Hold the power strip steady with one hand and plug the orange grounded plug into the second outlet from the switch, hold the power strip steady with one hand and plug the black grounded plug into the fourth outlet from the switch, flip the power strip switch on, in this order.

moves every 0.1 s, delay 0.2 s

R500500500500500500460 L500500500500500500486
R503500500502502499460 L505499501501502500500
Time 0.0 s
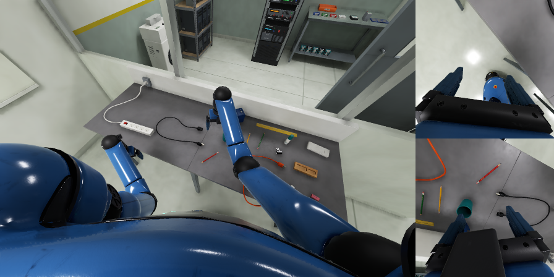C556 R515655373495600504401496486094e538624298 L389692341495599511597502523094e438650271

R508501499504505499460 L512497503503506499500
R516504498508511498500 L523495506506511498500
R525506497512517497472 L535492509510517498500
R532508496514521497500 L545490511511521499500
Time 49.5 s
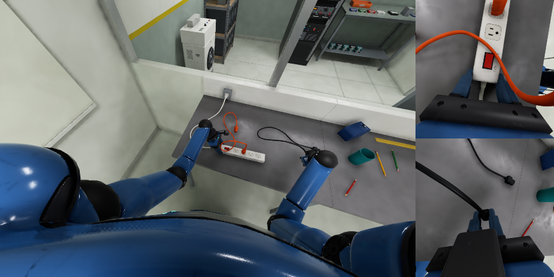C556 R638675331535585541591459506021e568650250 L525699361545588487473500404052e468641295

R476498504511508512500
R473498506510508512500
R468499507510508512500
R461500508509507511500
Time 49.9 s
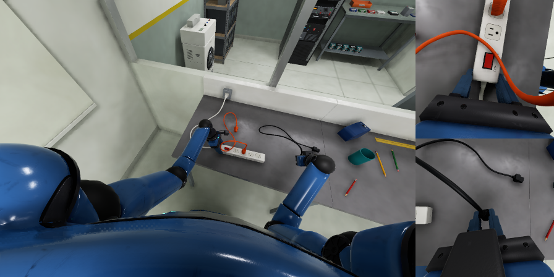C556 R628674333526582551596476488021e564651245 L525699361545588487473500404052e468641295

R456501510508506511500
R453502512506505508500
R453502512504503504500
R454503512
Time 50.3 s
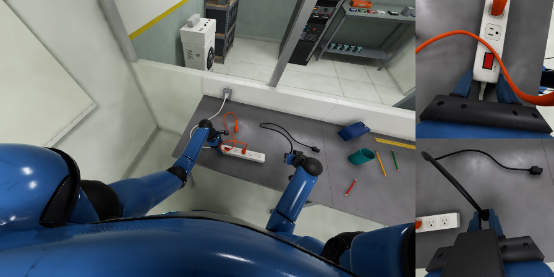C556 R612674337519578559597496475021e558652238 L525699361545588487473500404052e468641295

R456505513
R460509512
R465512510
R476514506
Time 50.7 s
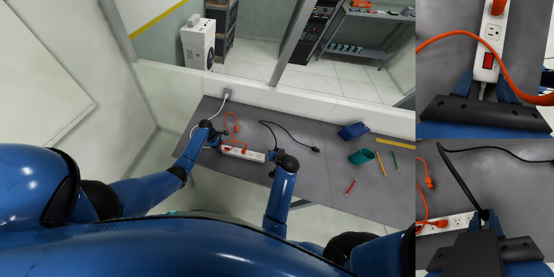C556 R591675342518577561596500472021e556652234 L525699361545588487473500404052e468641295

R488514503
R496509501
hold
hold
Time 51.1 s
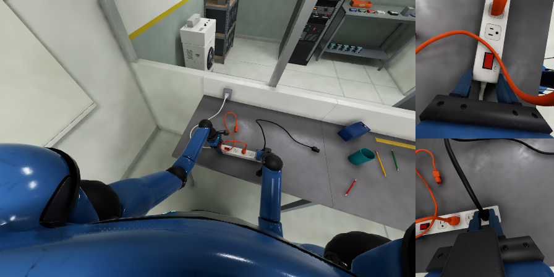C556 R580681345518577561596500472021e556652232 L525699361545588487473500404052e468641295

hold
hold
hold
R500501501501499501500
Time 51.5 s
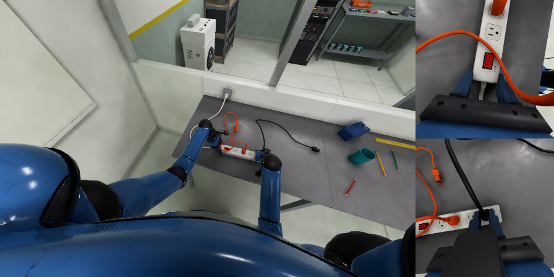C556 R580682345518577561596500472021e556652232 L525699361545588487473500404052e468641295

R500502502
R500504502501499500500
R500504501501499500500
R500505500
